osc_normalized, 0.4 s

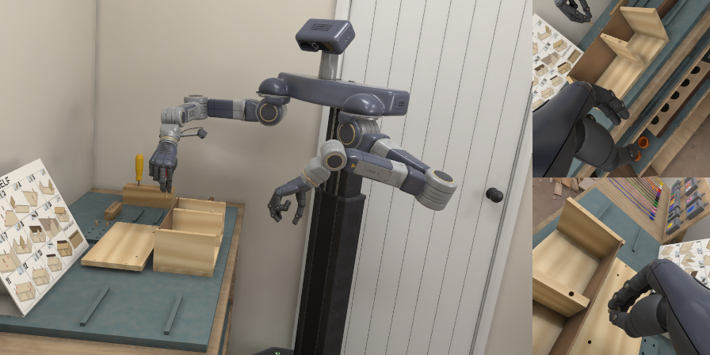R 530 -148 211, 0 0 -100, 65 76 0, 0, tips 15 38 125, 24 51 126, 6 53 126, -10 40 64, -21 39 58. L 338 211 204, 0 1 -100, -50 87 1, 34, tips 15 -22 125, 24 -71 125, 6 -71 126, -10 -40 66, -22 -39 60. Base. Camera 1301 1229 678, -63 -74 -25, -77 62 10

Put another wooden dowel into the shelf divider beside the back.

[-0.232, 0.239, -0.124, 0.006, -0.009, 0.255, 1.00, 0.000, 0.000, 0.000, 0.000, 0.000, 0.000, 0.000, 0.000, 0.000, 0.000, 0.000, 0.000, 0.000, 0.000, 0.000, 0.000, 0.000, 0.000, 0.000, 0.000, 0.000, 0.29, 0.000, 0.000, 0.000, 0.000, 0.000, 0.000, 0.000, 0.000, 0.000, 0.000, 0.000, 0.000, 0.000, 0.000, 0.000, 0.000, 0.000, 0.000]
